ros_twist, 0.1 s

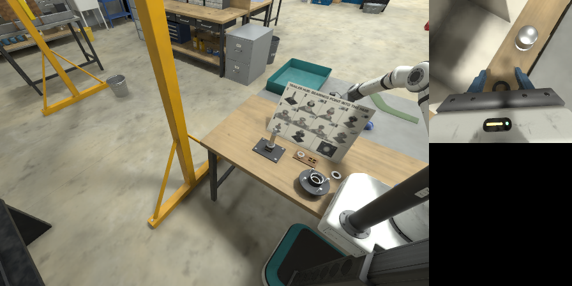R 523 462 51, -33 39 -86, 76 65 0, 64. Base. Camera -523 351 793, 47 46 -75, 69 -73 -1

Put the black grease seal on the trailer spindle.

twist: {linear: {x: 0.000, y: 0.000, z: 0.000}, angular: {x: 0.00, y: 0.00, z: 0.00}}
gripper: {position: 0.064}
cmd_vel: {linear: {x: 0.000, y: 0.000}, angular: {z: 0.00}}
